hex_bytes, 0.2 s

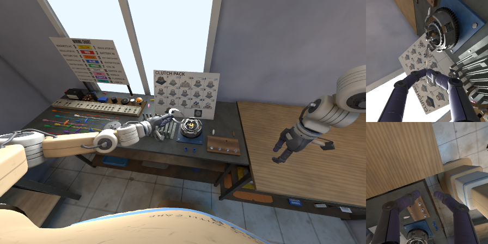R 367 448 219, 0 100 0, -51 0 -86, 27, tips 0 -22 146, 0 22 146. L -62 464 426, 61 37 70, -50 87 -2, 0, tips 0 5 144, 0 -6 146. Base. Head 8 49. Camera 1441, 0 76 65, 100 0 0

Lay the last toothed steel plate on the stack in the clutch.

800800800800800800C7F80080080080080080093E7CC8D7A0C7585B7FFF800800800800800800800800800800800
